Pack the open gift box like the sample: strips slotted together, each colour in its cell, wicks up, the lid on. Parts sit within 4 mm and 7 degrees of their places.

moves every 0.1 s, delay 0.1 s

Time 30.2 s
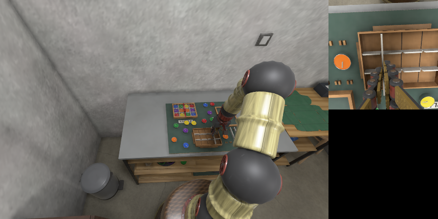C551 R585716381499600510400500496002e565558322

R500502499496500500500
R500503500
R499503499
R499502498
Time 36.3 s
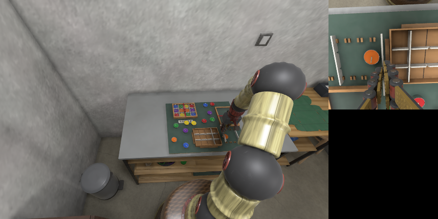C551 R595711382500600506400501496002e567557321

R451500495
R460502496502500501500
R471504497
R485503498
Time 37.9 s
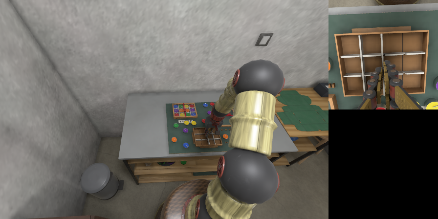C551 R574717380499600506400500496002e560558324

R499502498501500500510
R500502499502500500506
R500502499502500500500
hold
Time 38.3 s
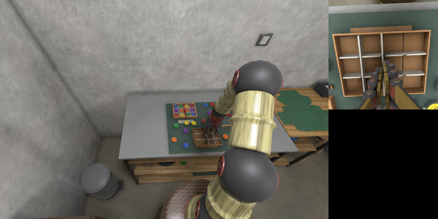C551 R574719380499600508400500496007e560559324

hold
hold
hold
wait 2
R505488499500500500508
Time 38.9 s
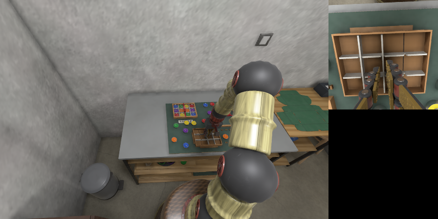C551 R574719380499600508400500496012e560559324

R514479500
R532482502499500500500
R546493503498500500500
R554499504497500500500
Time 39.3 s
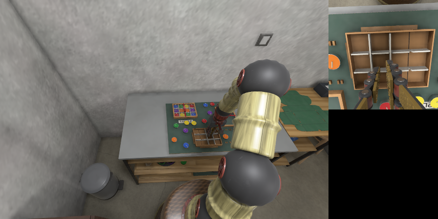C551 R584713381499600507400500496012e566558323

R555499504
R555498504498500499500
R554498503498500499500
R553499503497500499500
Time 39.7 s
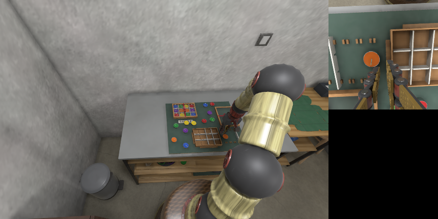C551 R606714383499600504400499496018e577563324

R552500503
R543503503498500499500
R532504502
R516503500
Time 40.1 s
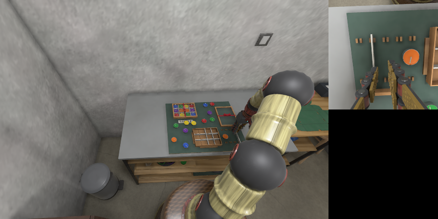C551 R626715384498600500400498496020e587569326

hold
hold
hold
hold
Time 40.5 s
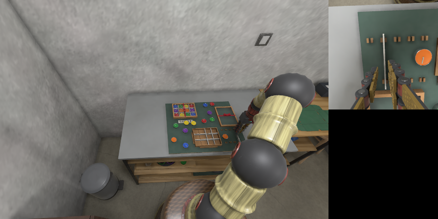C551 R629716384499600500400499496020e588570326

hold
R498507499
R497514498500500499480
R497514498
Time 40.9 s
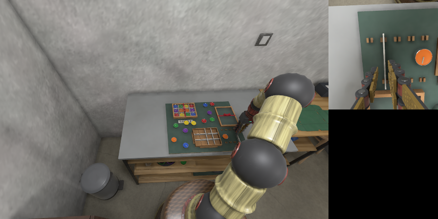C551 R629718385499600500400499496020e588572327

R499506499
R499501499
hold
hold
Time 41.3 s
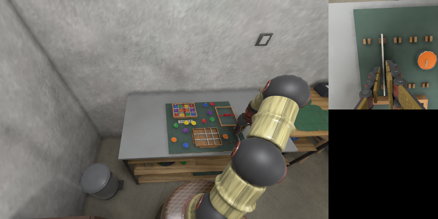C551 R628721384500600500400500496003e588573328

R500498499
hold
hold
hold
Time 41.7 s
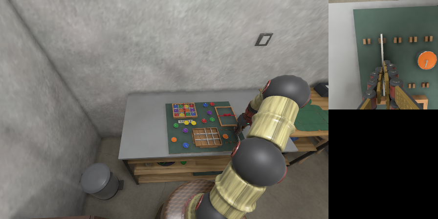C551 R628721384500600500400500496002e588573328

R497484499
R491471498501500500500
R474469497502500500500
R457480495
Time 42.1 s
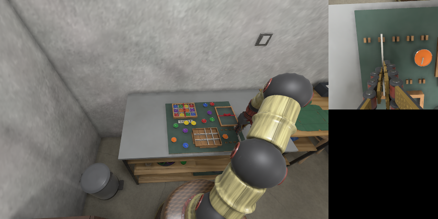C551 R625714384500600501400500496002e583566324

R447490496502500500500
R445496496502500501500
R444498495502500501500
R444499495502500501500
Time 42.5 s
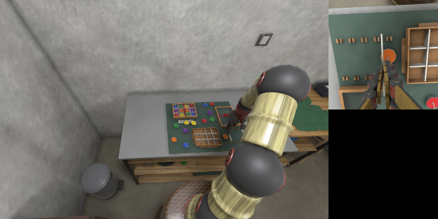C551 R604711383501600504400501496002e572559322

R444498495503500501500
R444499494
R444499495502500501500
R445500495502499501500
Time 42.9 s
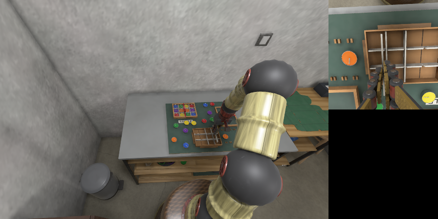C551 R581711382501600507400501496002e560555320

R454502496502499501500
R467504497
R483504498
R494501499501500501500
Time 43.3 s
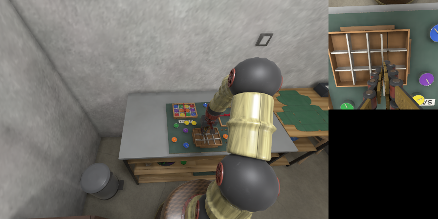C551 R564712380500600509400501495002e553554320

hold
hold
R500503498
R499507498
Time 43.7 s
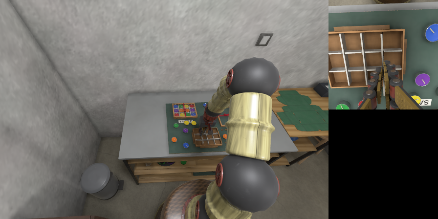C551 R564713380499599510400500495002e553555320

R499507497500501500500
R500502497
R500501497498500500500
R500502498496500500500
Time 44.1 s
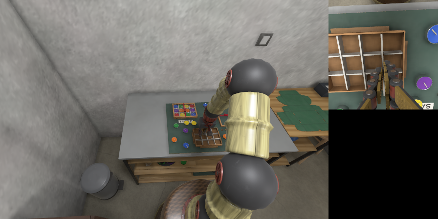C551 R564716379499600510400500496002e554556322

R499503499
R499503499
R499503498
R500503499502500500510
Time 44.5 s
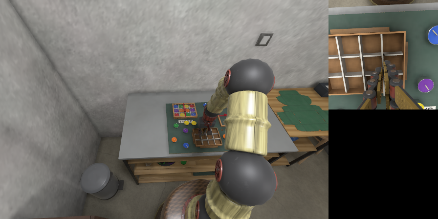C551 R564717380499600506400500496002e554558324

R500504499503500500506
R500503499
hold
R499499499
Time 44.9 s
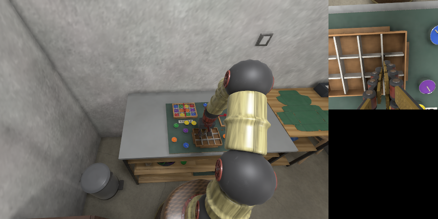C551 R564719380499600508400500496006e554558324

hold
hold
hold
hold
R494489495500500500540
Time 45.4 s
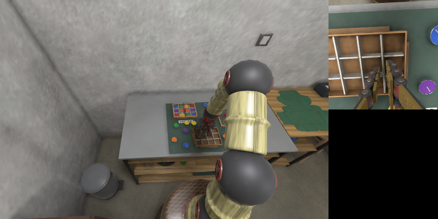C551 R563719380499600508400500496012e554558324

R487482490
R473484482498499500500
R461493473496500500500
R455499470495500500500
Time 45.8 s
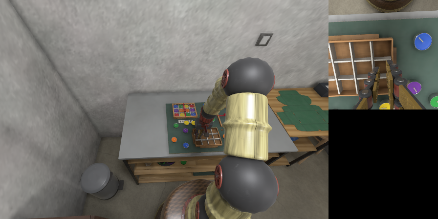C551 R553714373500600506400500496014e547553319

R456501471496500500500
R464503476497500500500
R475505481497500500500
R487503489
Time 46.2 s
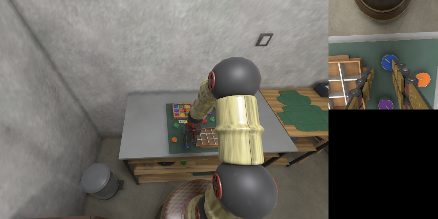C551 R539716364501600501400501496046e539552318

R496501496
hold
R501499500500500501500
hold
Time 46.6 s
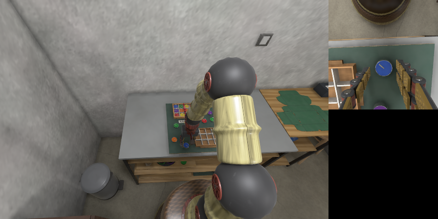C551 R537716363500600500400500496052e539553318

hold
R499506499
R499513499500500500480
R499512499
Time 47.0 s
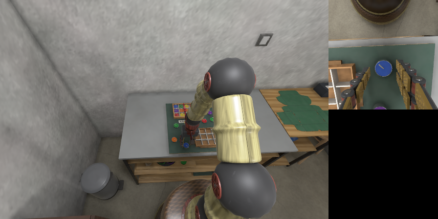C551 R537719363500600500400500496052e539555320

R500506500
R501502499
hold
hold
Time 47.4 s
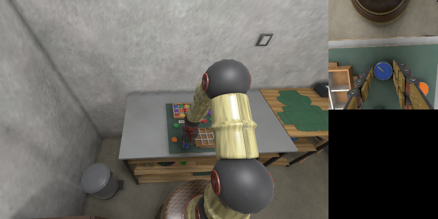C551 R537721363500600500400500496036e539556321

hold
hold
hold
R501487500
R503477503
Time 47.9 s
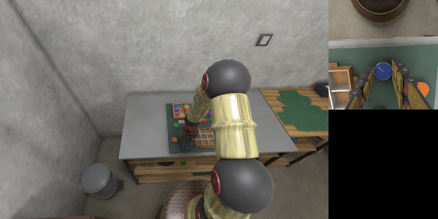C551 R537720363500600500400500496035e539555320

R511475513
R521481524
R527489534500500500500
R530496537
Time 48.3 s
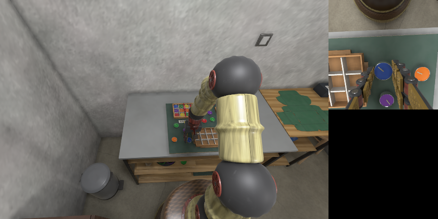C551 R544712372499600500400499496035e543552320

R530500535
R528501533
R522502526
R516504518
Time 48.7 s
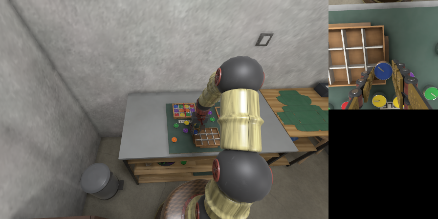C551 R556713386499600500400499496035e549558327

R508502509
hold
hold
hold
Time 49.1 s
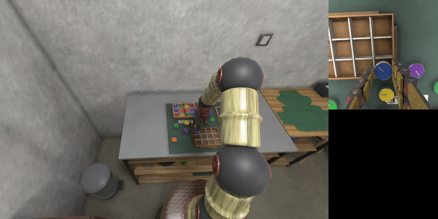C551 R558714388500600500400500496035e550559328

hold
hold
R499504499
R499508499500500500511
R499508499
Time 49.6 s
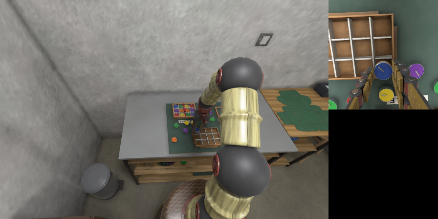C551 R558715388500600500400500496035e550561330

R500504500
hold
hold
hold
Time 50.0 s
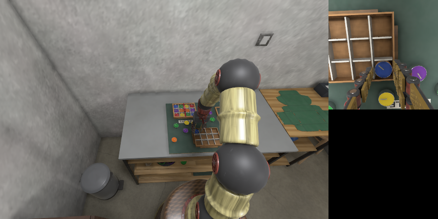C551 R558718388500600500400500496046e550561330

hold
hold
hold
R503485502500500500506
R510474507
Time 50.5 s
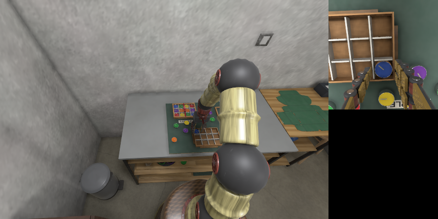C551 R558716388500600500400500496046e550561329

R524477519
R537490528
R544498534
R545500536
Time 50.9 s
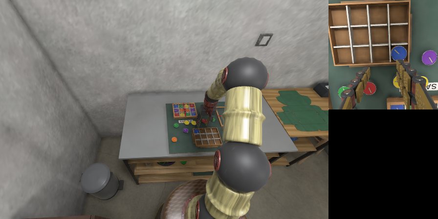C551 R572710400499600500400499496052e557562333

R544502534
R542505532
R533509525
R523513518
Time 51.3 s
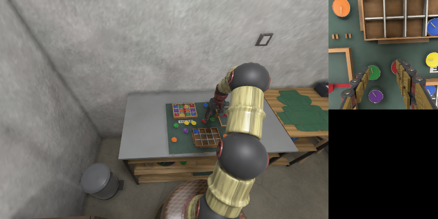C551 R589713413499600499400499496052e566572340

R511509508
R503502502
hold
hold
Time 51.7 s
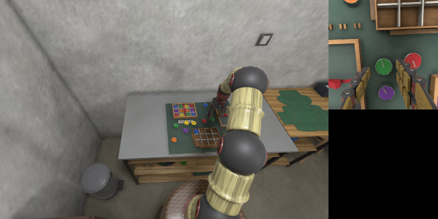C551 R592716415500600500400500496052e568575342

hold
hold
R499506498
R499513497500500500480
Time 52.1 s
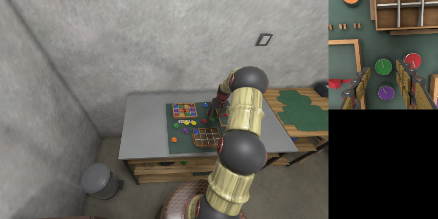C551 R592717415500600500400500496052e568576342

R499513497
R499506499
R499501499501500500500
hold
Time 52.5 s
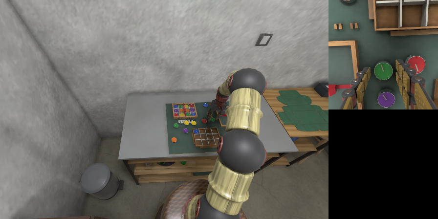C551 R592721415500600500400500496044e568578343

hold
hold
hold
hold
hold
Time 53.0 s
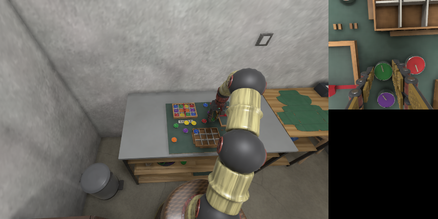C551 R592721415500600500400500496035e568578343

hold
R499497499
hold
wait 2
R498487497
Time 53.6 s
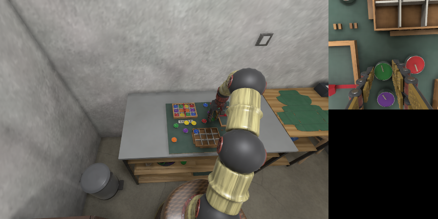C551 R591721415500600500400500496035e568578343

R495476494
R486474484
R476482472
R469490464
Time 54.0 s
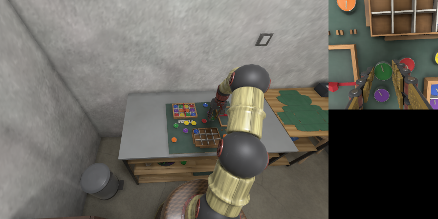C551 R586713409500600501400500496035e564569337

R467495463
R467499463
R469501465
R475502471
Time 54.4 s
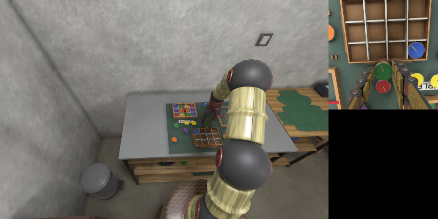C551 R573713394500600501400500496035e558561330

R482504478
R491502488
Re501499509
hold
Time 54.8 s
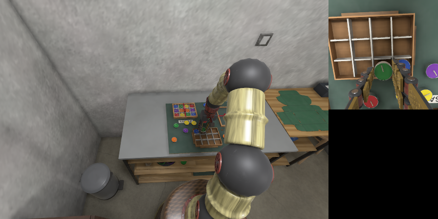C551 R568714389500600500400500496035e556560329

hold
R500504499
R500508498500500500511
R499508498
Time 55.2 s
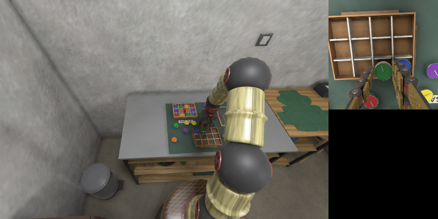C551 R568716389499600500400499496035e556561330

R499504500
hold
hold
R500498498
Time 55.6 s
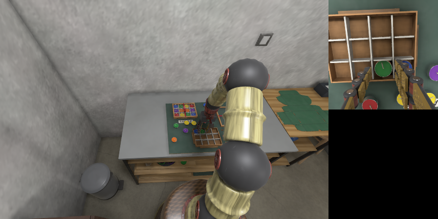C551 R568718389499600500400499496046e556562331

hold
hold
hold
R493491504500496500505
R485485510500492500500
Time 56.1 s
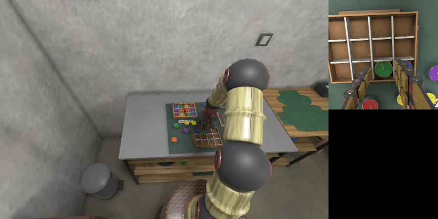C551 R568718389499600500400499495046e556561331

R472487520501485500500
R462495526500478500500
R457499530500474500500
R458500530500474500500
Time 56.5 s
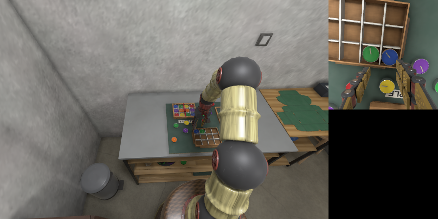C551 R556714398500600500405500470051e547563335

R465503524500480500500
R474504517501487501500
R487502508501493501500
R496499502
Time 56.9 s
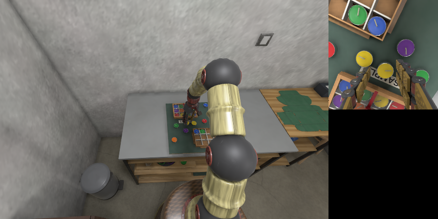C551 R543716407500600499415500447051e542567339

hold
hold
hold
R500499499
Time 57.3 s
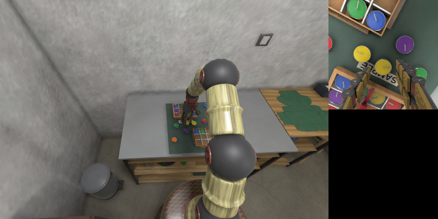C551 R542716408500600500416500446051e542567339

hold
R501499499
hold
R500499499
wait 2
R499506498
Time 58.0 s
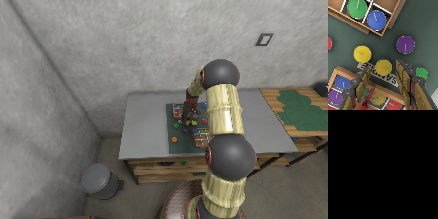C551 R543716408500600500416499446051e542567339

R499512498500500500481
R500512498
R500506499
hold
